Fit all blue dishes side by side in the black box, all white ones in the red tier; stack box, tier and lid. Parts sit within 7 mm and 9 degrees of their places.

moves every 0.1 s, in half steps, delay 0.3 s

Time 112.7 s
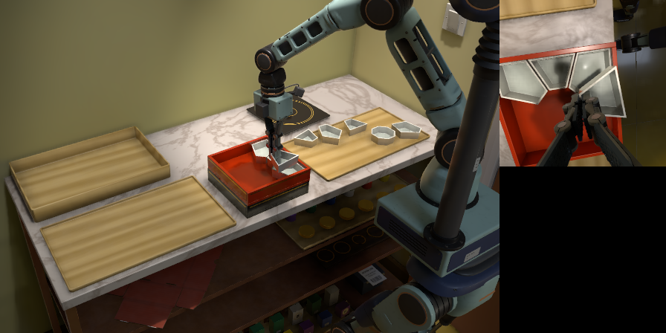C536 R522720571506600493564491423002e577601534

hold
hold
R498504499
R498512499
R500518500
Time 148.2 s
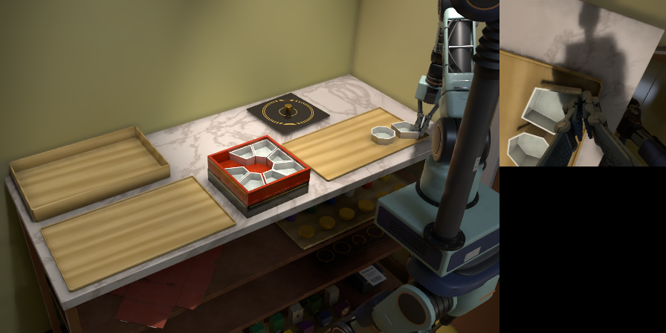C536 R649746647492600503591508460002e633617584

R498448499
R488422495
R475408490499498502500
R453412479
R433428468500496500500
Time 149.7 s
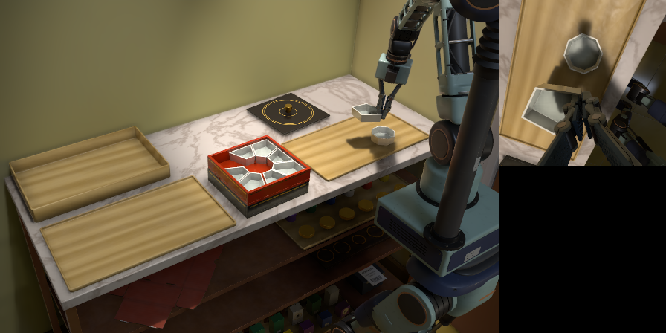C536 R607719627492600503594508466002e616595556

R399498453
R400498454500496503500
R402500453500494503500
R400500451
R400500454499496502500
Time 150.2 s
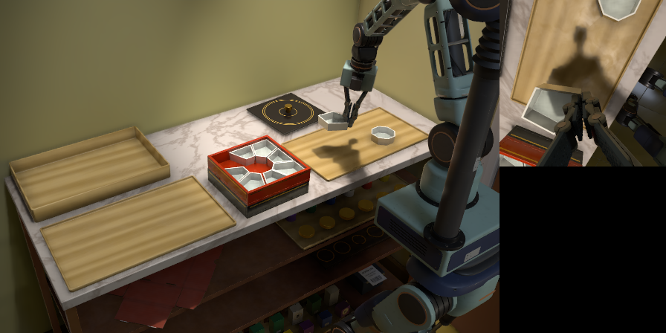C536 R579719614492600502595508470002e607593549

R400498454499494502500
R400498454
R400500454500496500500
R399500453500494500500
R399500453
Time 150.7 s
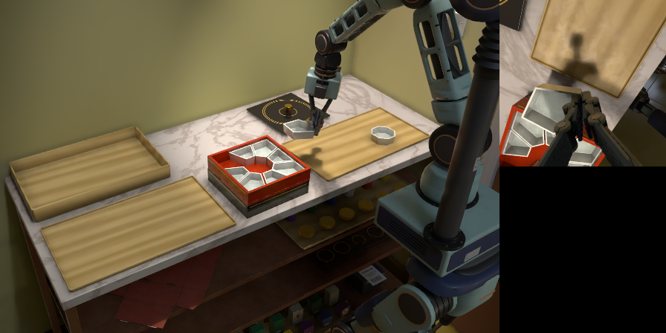C536 R552719601492600501596508474002e598594545

R400500454500496503500
R402504453500494503500
R403510454
R409512459500496503500
R430510468
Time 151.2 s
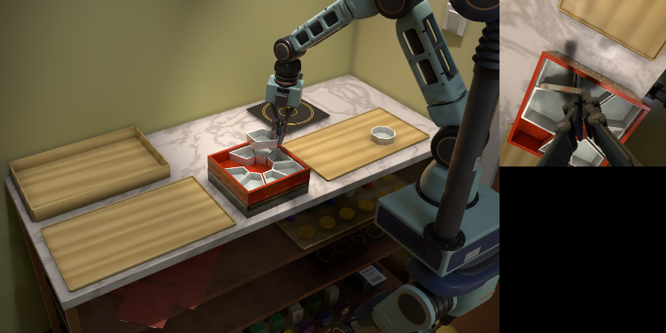C536 R524719588493600501597507478002e585599542

R455508479
R478504489
hold
hold
R500498500500498500500
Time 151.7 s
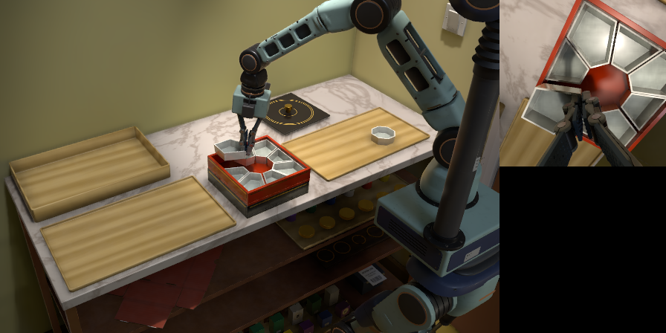C536 R503721578492600501598508481002e573606540

R500498500
hold
hold
hold
R500506500502500501500
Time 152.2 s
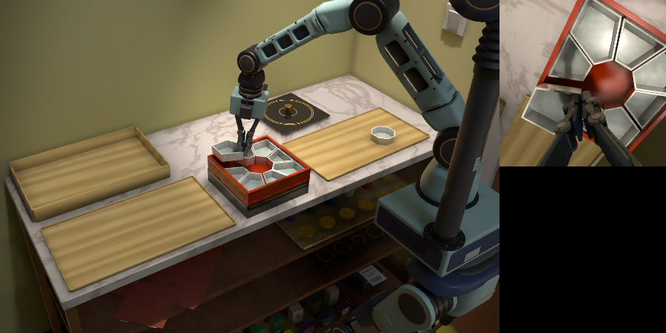C536 R502721578492600501598508482002e573606540

R500512500
R500518500
R500520500
R500522500
R500524500502500501500
R497524500
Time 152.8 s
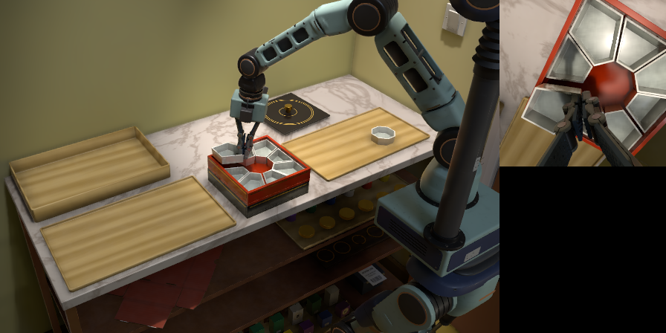C536 R502724578492600502598509482002e572607540

R497524500
R497522500
R497516500e495508509
R498510499e498506509
R498508499500500500510
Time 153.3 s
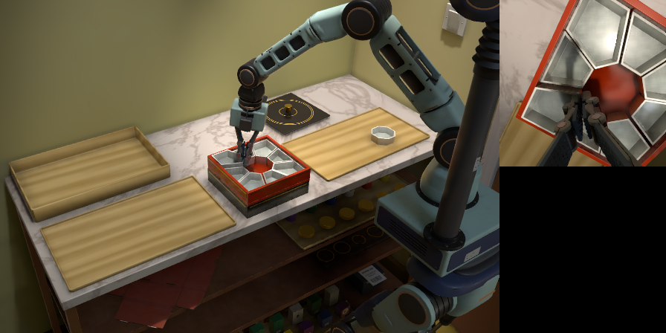C536 R502731578491600502598509482002e569610541

R498506499500500500507
hold
R502500501
hold
hold
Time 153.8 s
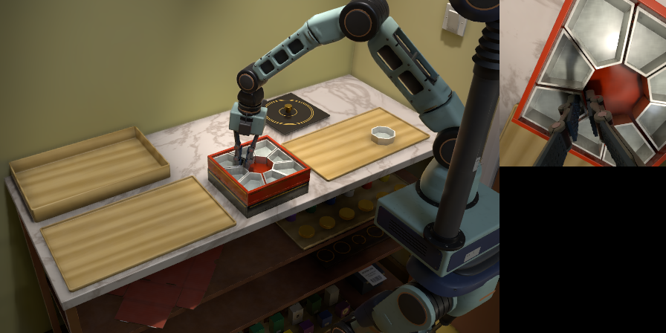C536 R501734578491600503598509481013e569611543

hold
R500480500
R500460500
R503446503
R511444506498500499519
R532462518500502497500
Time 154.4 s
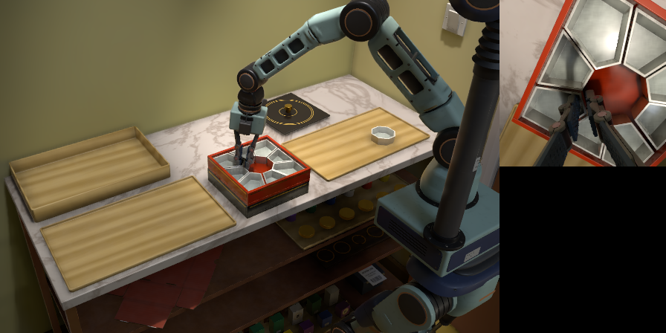C536 R501732578491600502598509481013e569610542

R555486530500506497500
R575498541498508499500
R590500551498510499500
R598500555500510497500
R596500553500508497500
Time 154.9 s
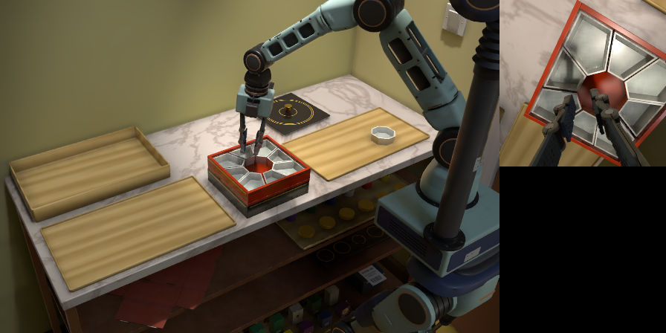C536 R508721581492600503598508480033e576604541

R596500553500508497500
R596500553498510496500
R594500552498510496500
R596500553500510497500
R596500553500508497500
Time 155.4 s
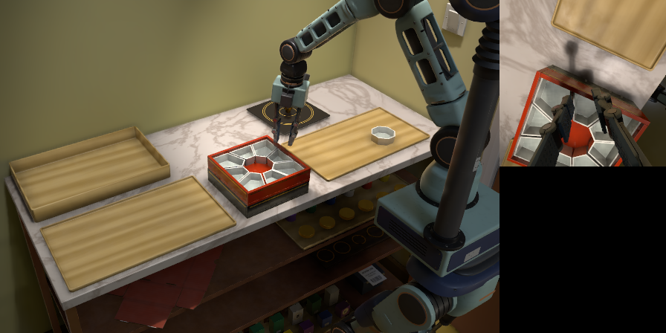C536 R534721596493600502595507471032e588599546

R596500553500508497500
R596500553500510497500
R598500555498510496500
R596500553498510496500
R596500553500510497500
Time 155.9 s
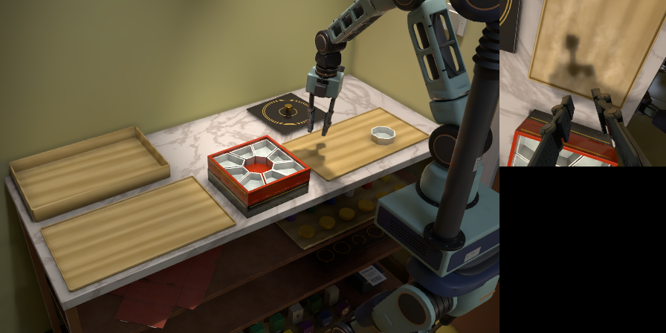C536 R560721611496600502593505463032e598597551

R594500552500508497500
R596504553500508497500
R593514554500508497500
R593526551500510497500
R587542549498510499500
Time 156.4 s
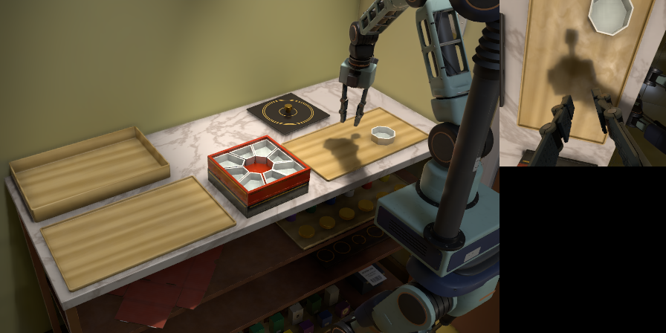C536 R587721625498600501589502454032e606598558

R576552542498508499500
R560548534500506497500
R543534523
R521516509
hold
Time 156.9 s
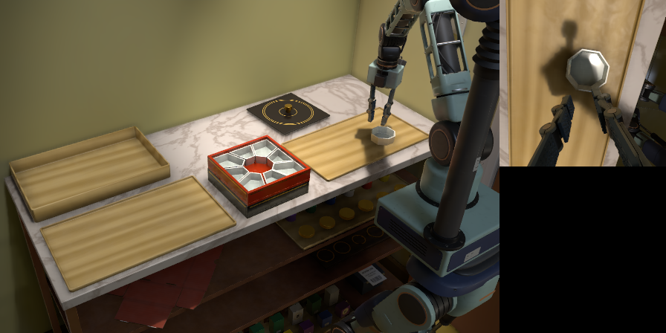C536 R612730639499600499585500447032e612606571

hold
R499500502
hold
R500502500
R500512500
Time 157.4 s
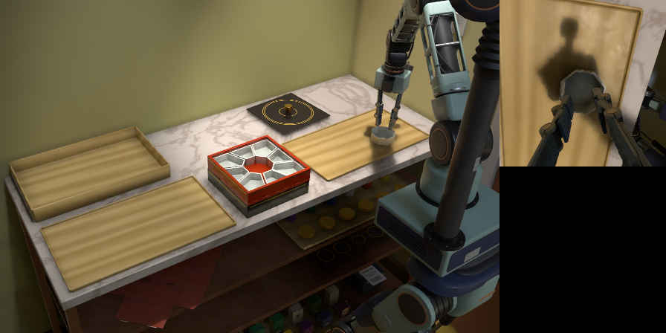C536 R617735642500600499584500446032e614609575

R500522500
R499530502
R500534500
R500530500
R498522499
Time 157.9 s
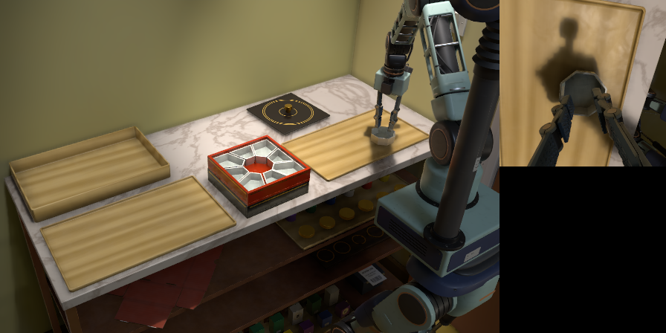C536 R617737642500600499584500446032e613610577

R498516499
R500512500500500500518
hold
hold
hold
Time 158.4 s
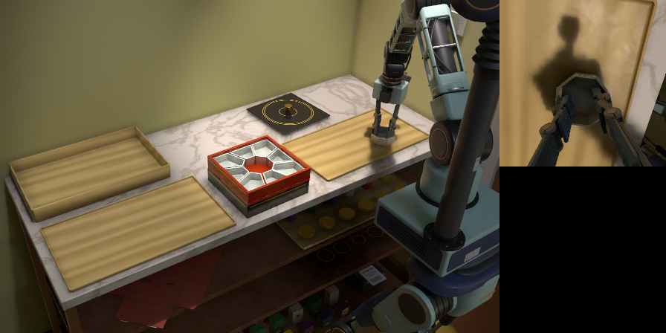C536 R617745642500600499584500446032e613614580

hold
hold
R498492499
R493484496
R483470489
R470456480
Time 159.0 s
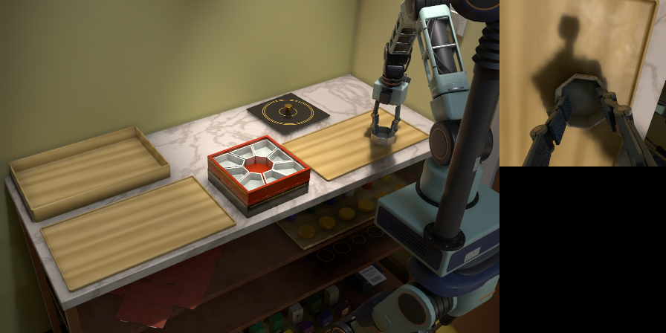C536 R617745642500600499584500446048e613614581

R453444469
R440440463500500500500
R429440457
R426444452
R421450451
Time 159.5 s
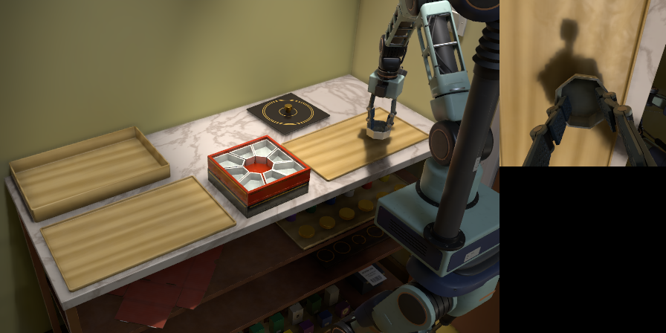C536 R611736638500600499584500446048e610608573

R417456447
R417468447
R414480447
R411490445
R409496443
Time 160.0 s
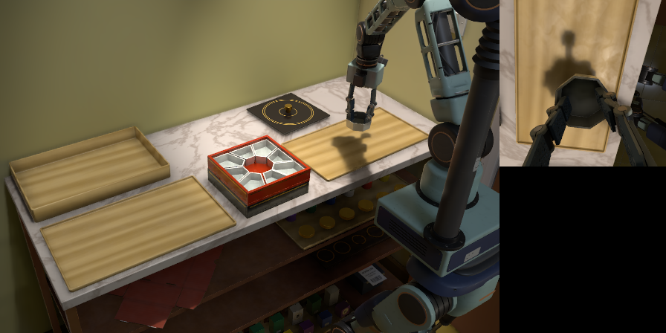C536 R590721625500600500584500446048e604598557

R411498445
R408500442
R411500445
R412500443
R412500443
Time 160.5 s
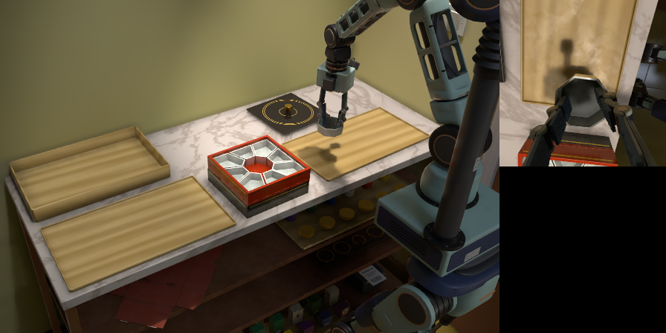C536 R565718609500600500584499446048e597596548

R409502443
R411504445500502500500
R412506443
R415508446
R417508447500500503500
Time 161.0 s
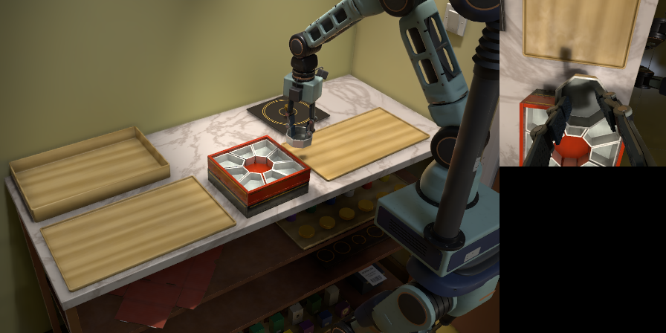C536 R540718594501600500584499446048e588597542

R430508455
R446506465
R464504478
R477502487
hold
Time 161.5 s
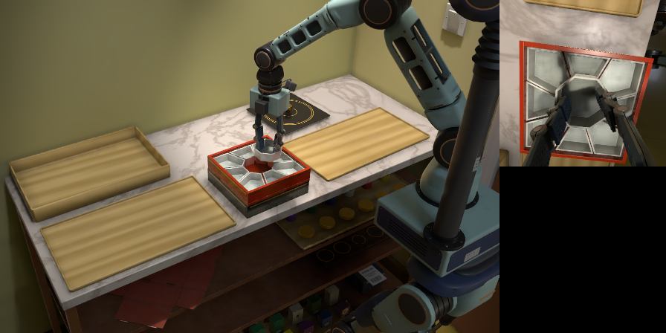C536 R518721579501600500584499445048e577602538

R498498499
hold
hold
hold
R500506500
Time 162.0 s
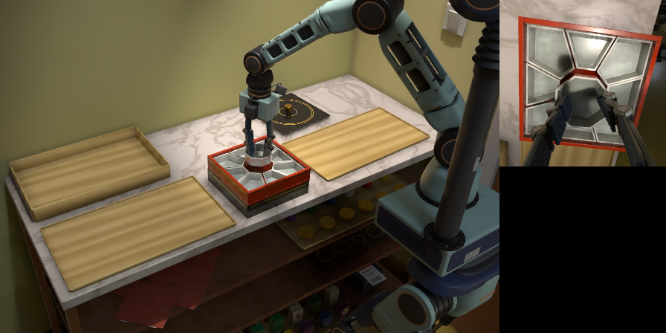C536 R512721576501600500584499445048e574604536

R500512500
R500516500
R500518500
R501522498
R500524500
R502524501
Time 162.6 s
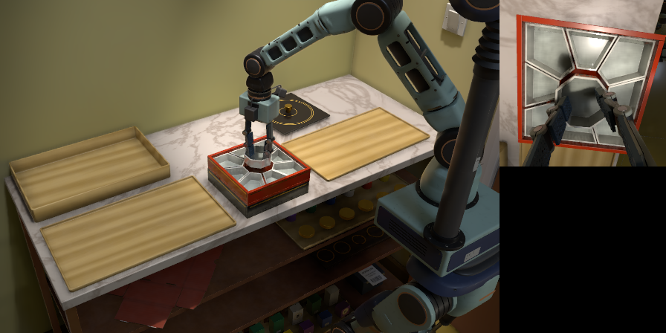C536 R512723576500600500584500445048e573605537

R502524501
R500522500
R498516499
R500512500
R500508500
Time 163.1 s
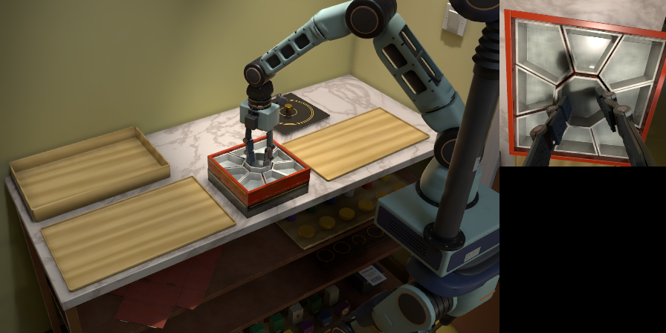C536 R512730576500600500584500445048e571607538

R500504500
hold
R500502500500498500490
R500500500500498500490
R500500500501500498490
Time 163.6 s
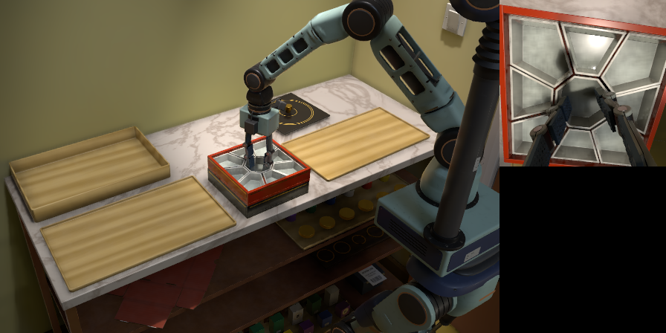C536 R512733576500600500584500445048e569609539

R500500500501500498491
R500500500500500500500
hold
hold
hold
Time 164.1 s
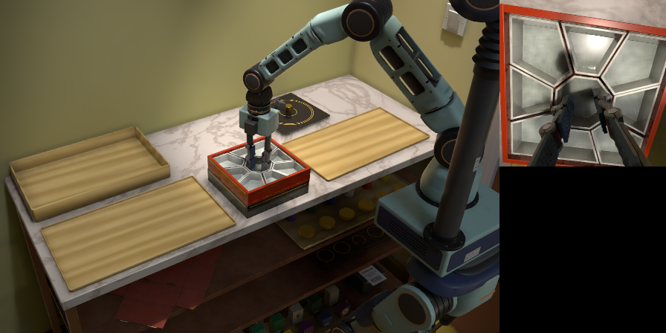C536 R512733576501600500584499446032e569609539

R500480500
R500458500
R501446506
R504448517501498498512
R511468543503492497500
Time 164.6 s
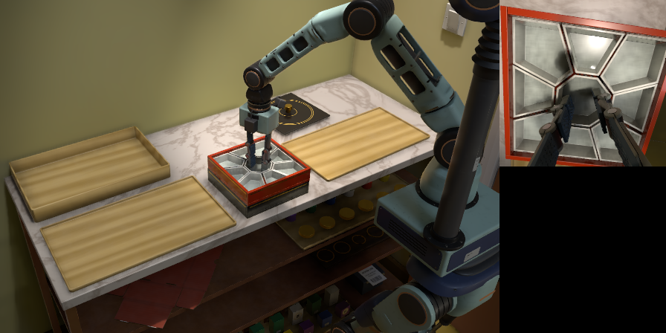C536 R512730576501600500584500446032e570608538

R517490571505486497500
R523500592507482495500
R527500603509480495500e503518547
R526500607508480496500e505518548
R526502604508480496500
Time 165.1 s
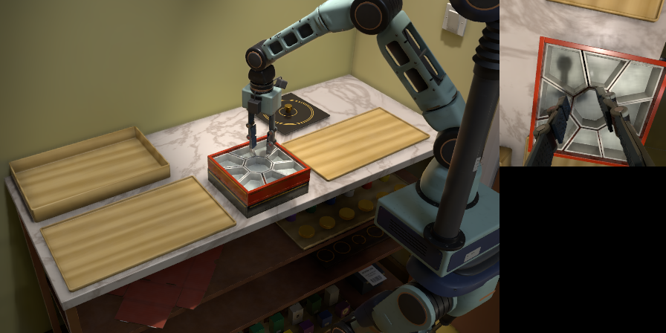C536 R515722587502600503588500452044e574606540

R526502604510480498500
R527500605511480499500
R529500607511480499500
R526500604510480498500
R526502604510480498500
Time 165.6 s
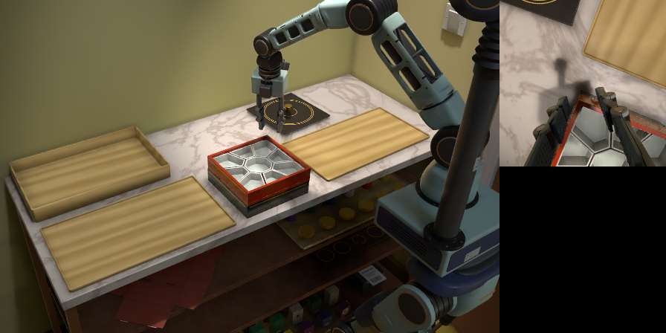C536 R523722617504599512595499470044e574611552

R527502605511480499500
R529500607513480500500
R527500605513480500500
R527510603511480499500
R527522603510480500500
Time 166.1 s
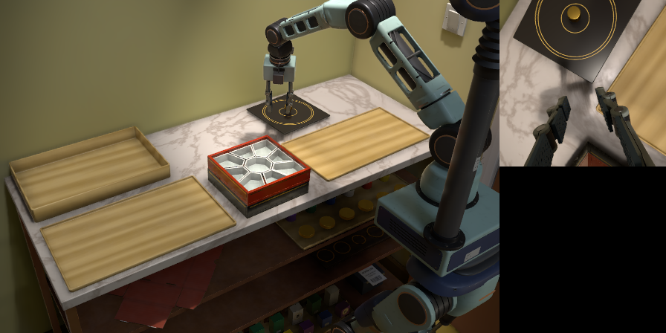C536 R530722646503598521599499489044e577619565

R525536598512482502500
R524544590512484502500
R518542569509486502500
R512532549506490502500
R504514524
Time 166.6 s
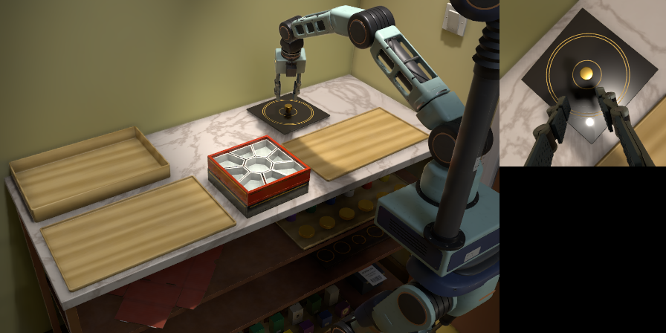C536 R538727674498595531600500507044e581632580

R501504506
hold
hold
R500510497
R500522497
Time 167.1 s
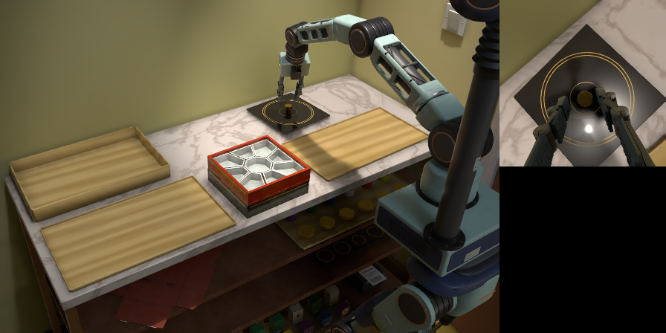C536 R540733683495594533599500513044e584641586

R501530498
R501534498
R501530498
R500524500
R500516500
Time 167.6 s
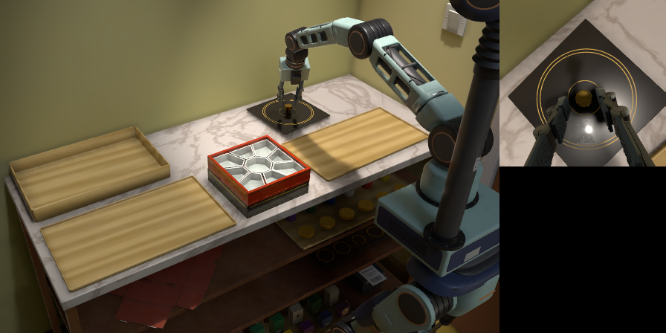C536 R540738682495594533599500513044e583642586

R500512500
hold
hold
R500500500500500500460
R500500500500500500460
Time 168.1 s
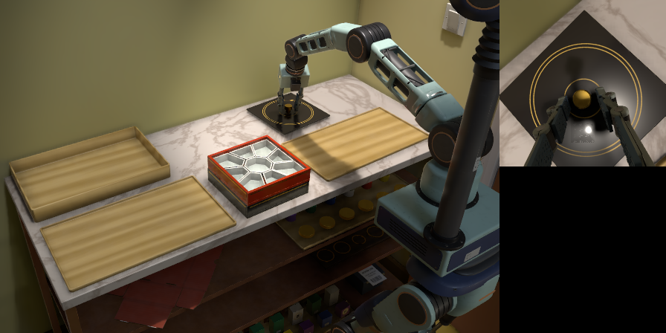C536 R540743682495594533599500513044e583645587

R500500500500500500460
R500500500500500500465
hold
hold
hold
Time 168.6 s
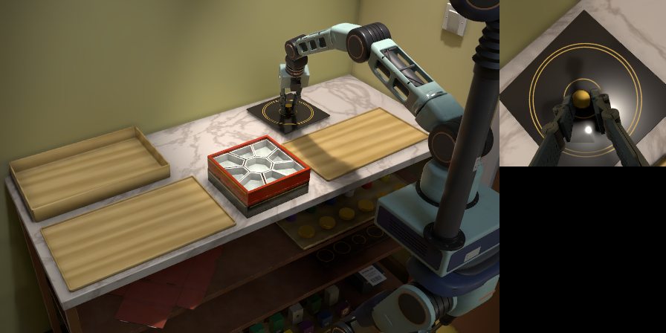C536 R540743682495594534599500513027e583645587

hold
hold
hold
R500480500
R498458499
R496424489
